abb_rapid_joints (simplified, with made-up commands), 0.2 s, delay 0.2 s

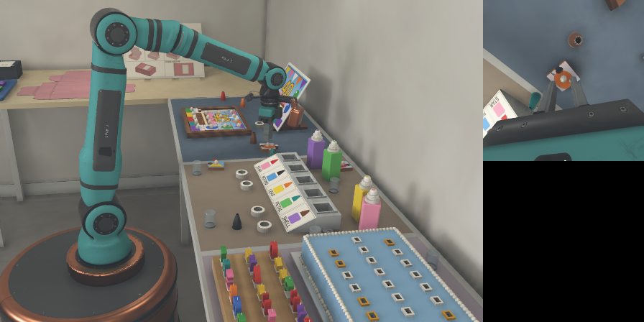R joints -4 4 110 0 67 43, 665 43 49, 0 0 -100, 63 78 0, 27. Base. Camera -8 -1494 710, 32 85 -41, 94 -34 2
MoveAbsJ [-4.0,3.6,109.8,0.1,66.6,43.1], v10, fine, tool0;
g_MoveTo 27.0;
Set_base [0.0,0.0,0.0];

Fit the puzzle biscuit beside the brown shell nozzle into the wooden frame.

MoveAbsJ [-4.0,4.3,111.4,0.1,64.3,43.2], v50, fine, tool0;
Set_base [-0.1,-0.1,0.0];
